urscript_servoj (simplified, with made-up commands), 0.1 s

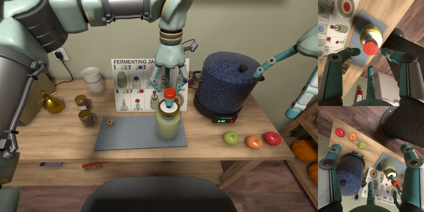R joints 126 61 -88 115 -117 146 91, 356 -320 407, 0 0 -100, 0 100 0, 142, tips 0 -82 147, 71 41 147, -71 41 147. L joints 114 6 -98 81 -100 108 -81, 488 -38 322, 0 0 -100, -50 -87 0, 56, tips 0 36 146, 32 -19 146, -30 -18 147. Torso joints 462. Base. Camera 107 -4 618, 69 0 -73, -1 -100 0
right: servoj([2.2006, 1.0689, -1.5369, 2.0046, -2.0474, 2.5533, 1.5954])
right: rq_move(0)
right: set_thumb([0.000, -0.082, 0.147])
right: set_index([0.071, 0.041, 0.147])
right: set_middle([-0.071, 0.041, 0.147])
left: servoj([1.9927, 0.1022, -1.7075, 1.4194, -1.7464, 1.8765, -1.4084])
left: rq_move(155)
left: set_thumb([0.000, 0.036, 0.146])
left: set_index([0.032, -0.019, 0.146])
left: set_middle([-0.030, -0.018, 0.147])
set_torso([0.462])
set_base([0.000, 0.000, 0.0000])

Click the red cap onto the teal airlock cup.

right: servoj([2.1993, 1.0665, -1.5359, 2.0045, -2.0470, 2.5527, 1.5976])
left: servoj([2.0445, 0.2285, -1.6891, 1.5731, -1.7252, 1.9021, -1.3897])
left: rq_move(104)
left: set_thumb([0.000, 0.050, 0.147])
left: set_index([0.044, -0.025, 0.147])
left: set_middle([-0.043, -0.025, 0.146])
set_base([0.000, 0.000, -0.0002])
